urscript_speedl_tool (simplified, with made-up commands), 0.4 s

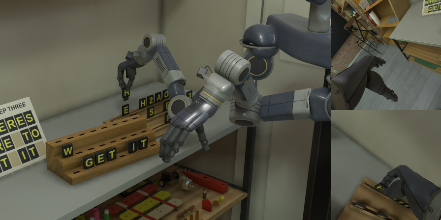R -139 687 2043, -6 100 5, -77 -8 64, 3, tips 15 38 125, 23 56 126, 7 56 125, -10 41 57, -21 41 52. L 61 582 1243, 0 100 0, 91 0 42, 96, tips 15 12 123, 21 -106 124, 4 -106 125, -13 -107 122, -28 -104 102. Base. Camera 843, 1 36 93, 100 -2 0

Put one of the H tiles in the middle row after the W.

right: speedl(in_tool([0.211, -0.087, -0.026, -0.01, 0.00, 0.08]), a=5)
right: rq_move(255)
right: set_thumb([0.000, 0.000, 0.000])
right: set_index([0.000, 0.000, 0.000])
right: set_middle([0.000, 0.000, 0.000])
right: set_ring([0.001, 0.004, -0.002])
right: set_little([-0.001, 0.003, -0.003])
left: speedl(in_tool([0.000, 0.000, 0.000, 0.00, 0.00, 0.00]), a=5)
left: rq_move(0)
left: set_thumb([0.000, 0.000, 0.000])
left: set_index([0.000, 0.000, 0.000])
left: set_middle([0.000, 0.000, 0.000])
left: set_ring([0.000, 0.000, 0.000])
left: set_little([0.000, 0.000, 0.000])
set_base([0.000, 0.000, 0.000])
